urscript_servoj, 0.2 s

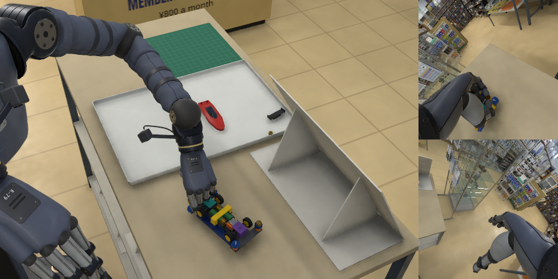R joints 112 52 -75 118 84 -97 65, 472 -189 468, 0 0 -100, 100 0 0, 96, tips 15 -12 123, 21 106 124, 4 106 125, -13 107 122, -28 104 102. L joints 9 59 -29 114 65 -51 -18, 432 248 57, 0 0 -100, -65 76 0, 2, tips 17 -34 106, 18 -58 108, 7 -44 67, -10 -42 60, -21 -40 54. Torso joints 735. Base. Camera 789 -417 1010, -30 65 -70, 91 42 0
servoj([1.9600, 0.9077, -1.3061, 2.0609, 1.4605, -1.6988, 1.1263]) # right
rq_move(0) # right
set_thumb([0.015, -0.012, 0.123]) # right
set_index([0.021, 0.106, 0.124]) # right
set_middle([0.004, 0.106, 0.125]) # right
set_ring([-0.013, 0.107, 0.122]) # right
set_little([-0.028, 0.104, 0.102]) # right
servoj([0.1484, 1.0275, -0.5111, 1.9868, 1.1361, -0.8929, -0.3153]) # left
rq_move(249) # left
set_thumb([0.017, -0.034, 0.106]) # left
set_index([0.018, -0.058, 0.108]) # left
set_middle([0.007, -0.044, 0.067]) # left
set_ring([-0.010, -0.042, 0.060]) # left
set_little([-0.021, -0.040, 0.054]) # left
set_torso([0.735])
set_base([0.000, 0.000, 0.0000])

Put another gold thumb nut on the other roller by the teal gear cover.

servoj([0.1405, 1.0099, -0.5242, 1.9584, 1.1250, -0.8720, -0.3360]) # left
rq_move(255) # left
set_thumb([0.018, -0.035, 0.106]) # left
set_index([0.019, -0.056, 0.107]) # left
set_ring([-0.010, -0.041, 0.060]) # left
set_little([-0.020, -0.039, 0.054]) # left
set_base([0.000, 0.000, 0.0002])
